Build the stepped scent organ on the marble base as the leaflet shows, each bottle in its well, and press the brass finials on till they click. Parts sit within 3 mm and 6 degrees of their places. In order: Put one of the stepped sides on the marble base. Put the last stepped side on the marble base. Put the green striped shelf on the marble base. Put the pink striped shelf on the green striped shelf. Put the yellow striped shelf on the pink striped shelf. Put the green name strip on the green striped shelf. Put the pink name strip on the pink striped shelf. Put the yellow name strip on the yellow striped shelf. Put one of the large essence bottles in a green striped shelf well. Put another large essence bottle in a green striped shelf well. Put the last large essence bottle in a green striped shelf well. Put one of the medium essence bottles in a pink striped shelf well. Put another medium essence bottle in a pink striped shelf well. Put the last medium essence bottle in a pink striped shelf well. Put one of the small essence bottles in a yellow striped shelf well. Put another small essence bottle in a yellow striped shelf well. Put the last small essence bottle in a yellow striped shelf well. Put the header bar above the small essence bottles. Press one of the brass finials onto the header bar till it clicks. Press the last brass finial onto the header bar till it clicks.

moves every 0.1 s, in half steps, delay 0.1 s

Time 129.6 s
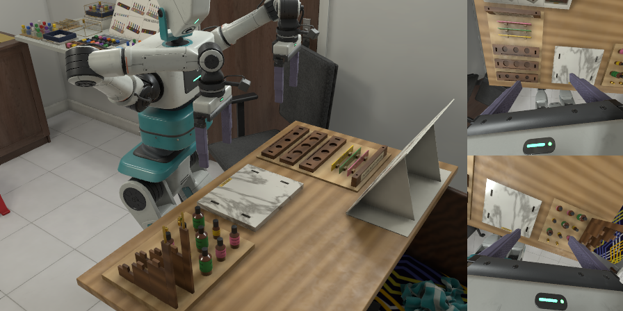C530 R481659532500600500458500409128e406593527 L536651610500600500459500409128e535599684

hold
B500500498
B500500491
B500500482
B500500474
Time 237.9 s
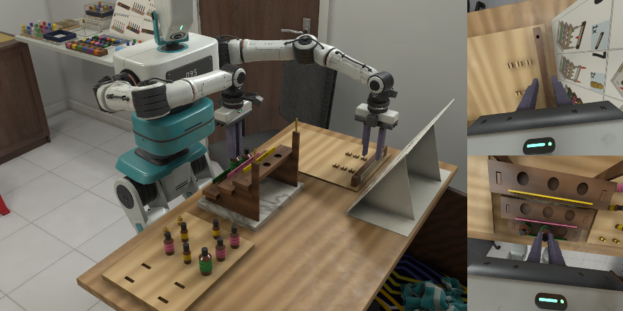C530 R493691583500600500440500420015e443616527 L609710608500600500579500439036e557631661

R500512498
R500510500
R500514500
R500516500
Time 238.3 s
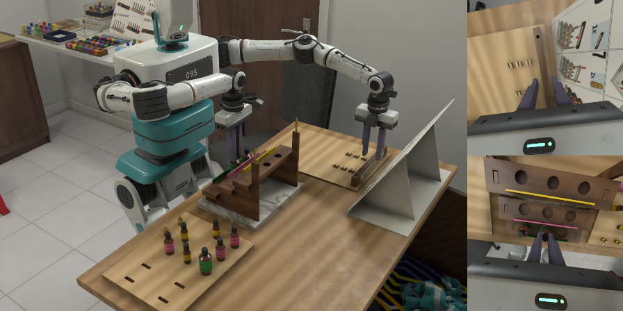C530 R493693582500600500440500420015e444618527 L609710608500600500579500439036e557631661

R500510500
hold
hold
R500502500500500500514
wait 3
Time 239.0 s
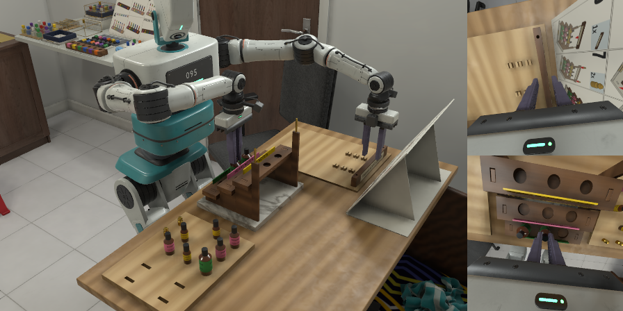C530 R493695582500600500440500420015e444619527 L609710608500600500579500439036e557631661

hold
hold
hold
hold
R498480500500500500505
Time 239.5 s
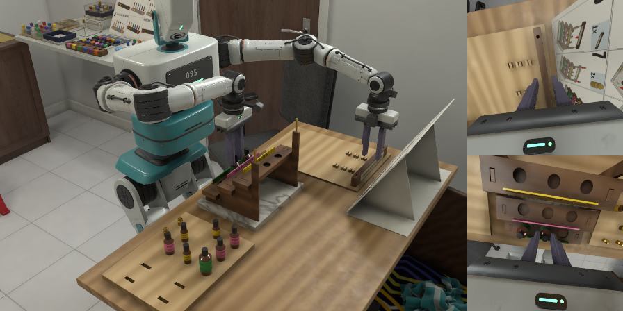C530 R493695582500600500440500420029e444619527 L609710608500600500579500439036e557631661

R499462494
R495462471
R490474447e456490475
R486486422e441498467
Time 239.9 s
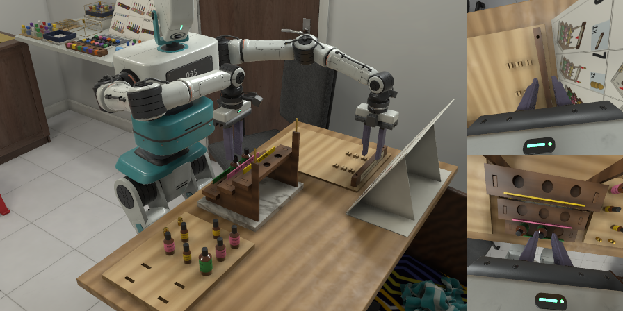C530 R492689578500600500440500420034e441617525 L609710608500600500579500439036e557631661

R482492406e429504464
R481492399500500500500
R481492397
R479494397
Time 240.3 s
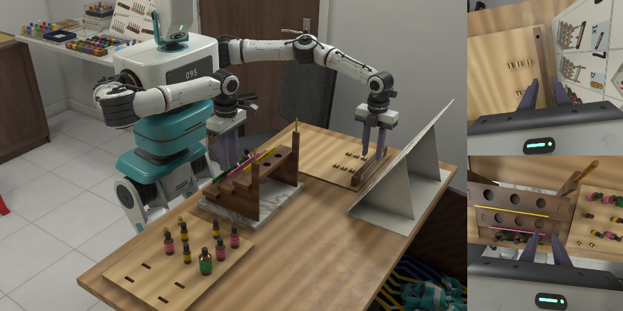C530 R488686557500600501440501420034e426617518 L609710608500600500579500439036e557631661

R479496397
R481504397
R481510397
R481514397e458510493
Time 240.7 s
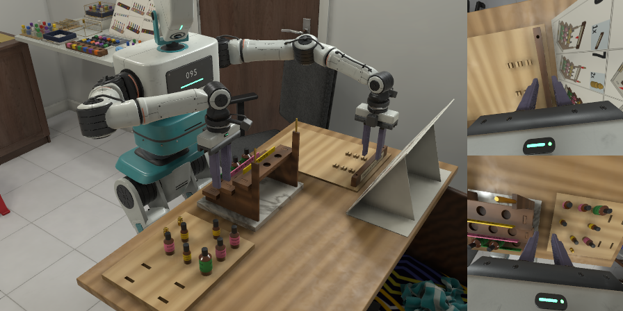C530 R483686534500600501440501420034e412621514 L609710608500600500579500439036e557631661

R481518399
R481518399
R481520397
R481520397
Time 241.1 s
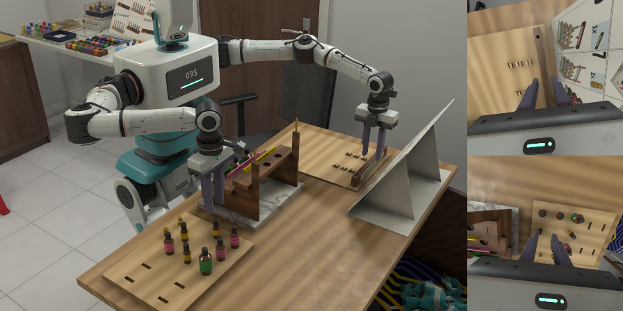C530 R479690512500600501440501420034e404625512 L609710608500600500579500439036e557631661

R481518401
R485516416
R487516432
R491518451
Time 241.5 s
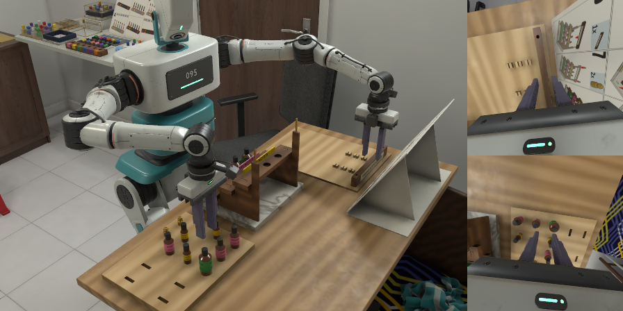C530 R474694491500600501440501420034e402628512 L609710608500600500579500439036e557631661

R495520469
R500514486
R500504496
R500500500
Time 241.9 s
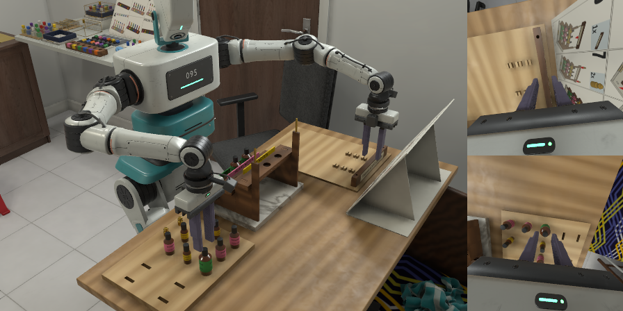C530 R473698485500600500440500420034e403630512 L609710608500600500579500439036e557631661

hold
hold
R500516498
R500534498
R500536500e504506498
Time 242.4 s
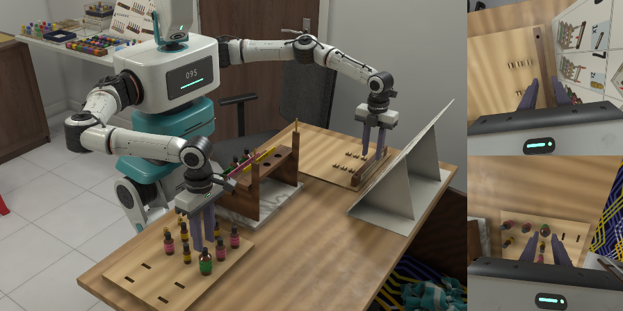C530 R473699485500600500440500420034e403630512 L609710608500600500579500439036e557631661

R500528500
R502514500
hold
hold
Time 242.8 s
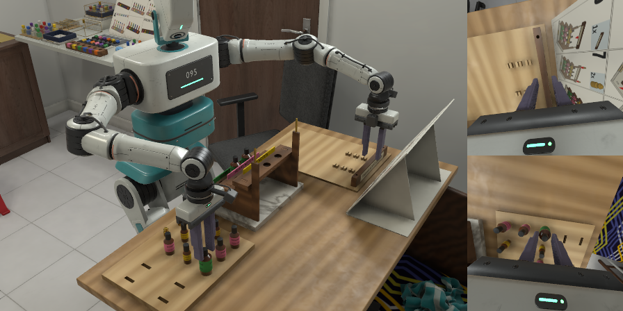C530 R473705485500600500440500420034e403632512 L609710608500600500579500439036e557631661

R500500500500500500466
hold
hold
hold
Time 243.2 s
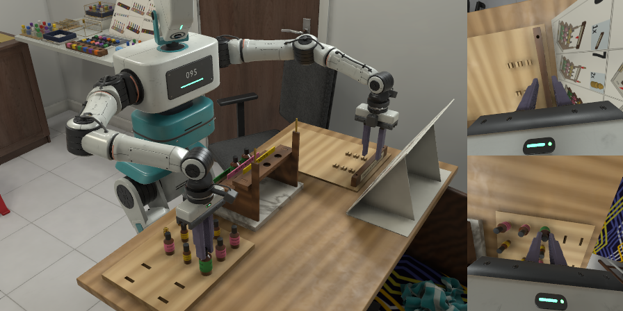C530 R473705485500600500440500420015e403632512 L609710608500600500579500439036e557631661

hold
hold
R500480504
R501456510
R504430523
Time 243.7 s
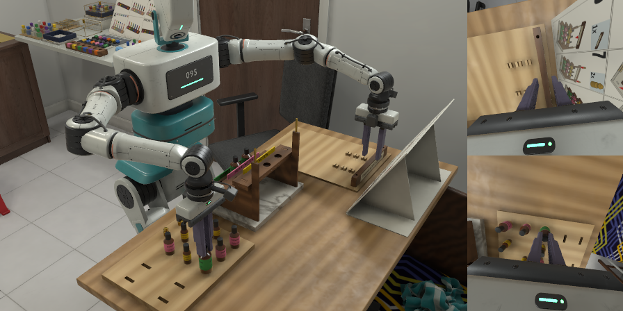C530 R473702486500600500440500420015e403631512 L609710608500600501579500439036e557631661

R504418537
R506426557
R508446573
R509466585
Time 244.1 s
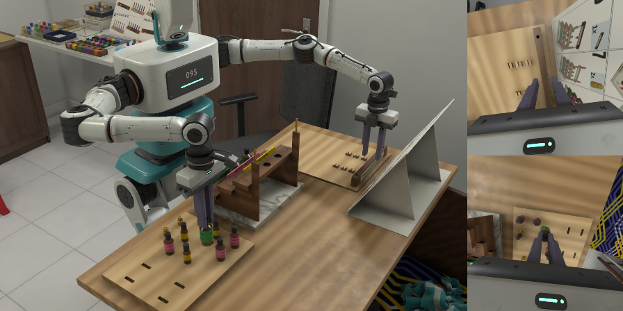C530 R475686496500600499440500420015e401626512 L609710608500600500579500439036e557631661

R512480596e502480504
R511486602
R511486602
R511484602
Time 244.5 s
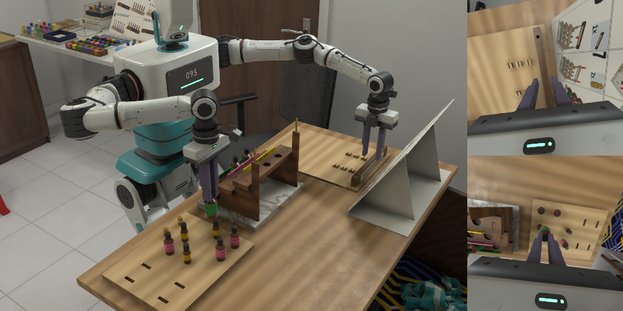C530 R477682517500600499440499420015e402622513 L609710608500600500579500439036e557631661

R511484602
R513486600
R513486600
R511486602e545470515
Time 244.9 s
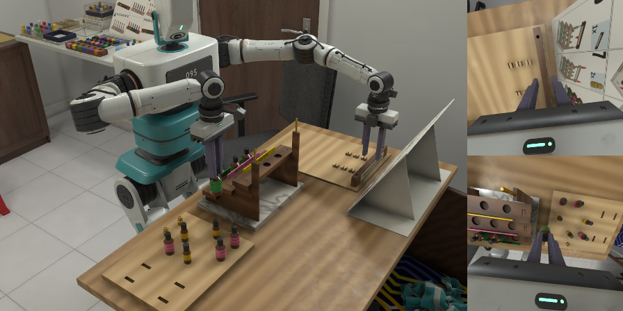C530 R480678540500600499440499420015e409618514 L609710608500600501579500439036e557631661

R511488600
R510492592
R509498581
R507512565
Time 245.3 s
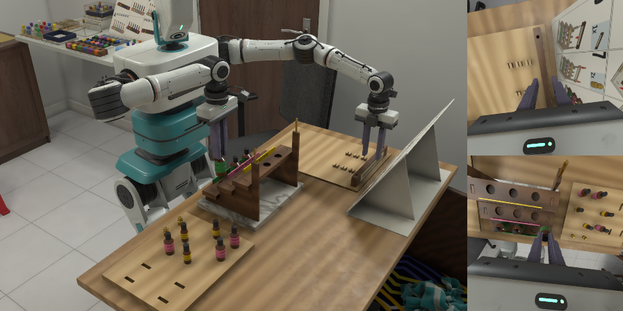C530 R483676561500600499440499420015e420612518 L609710608500600501579500439036e557631661

R507528549
R503550528
R501564510
R500552502e506520497
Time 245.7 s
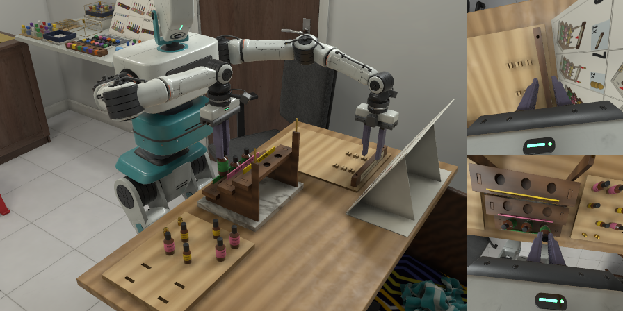C530 R484685570500600500440500420015e428613520 L609710608500600500579500439036e557631661

R500530500e502508498
R500512500
hold
hold
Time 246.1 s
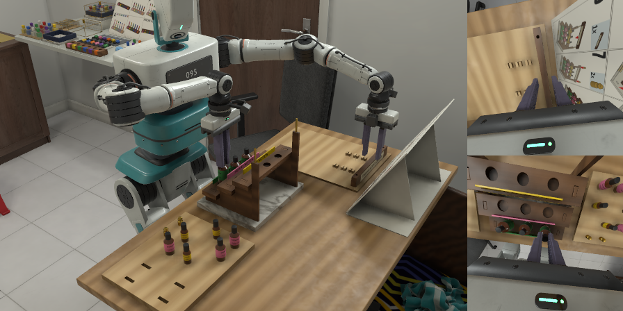C530 R484691570500600500440500420015e429616519 L609710608500600500579500439036e557631661

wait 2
R500504500
R500508498
R500510498
R500510500
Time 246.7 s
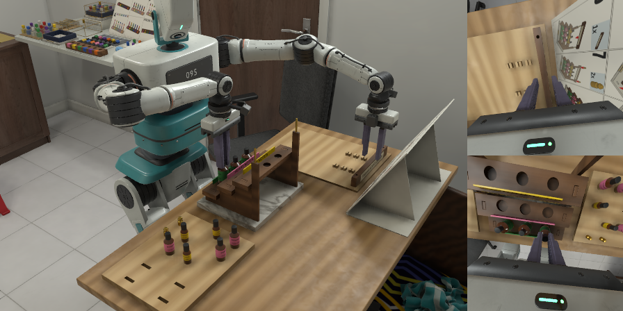C530 R484692570500600500440500420015e429617519 L609710608500600500579500439036e557631661

R500514500
R502516500
R500510500
R500504500
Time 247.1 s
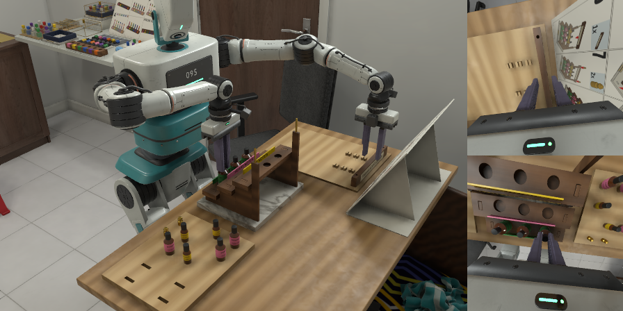C530 R484695570500600500440500420015e429619519 L609710608500600500579500439036e557631661

hold
hold
R500500500500500500514
hold
hold
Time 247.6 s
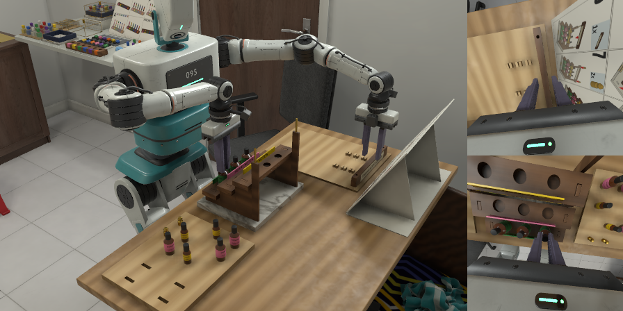C530 R484695570500600500440500420015e430619519 L609710608500600500579500439036e557631661

hold
hold
hold
R500482500500500500505
R501464494
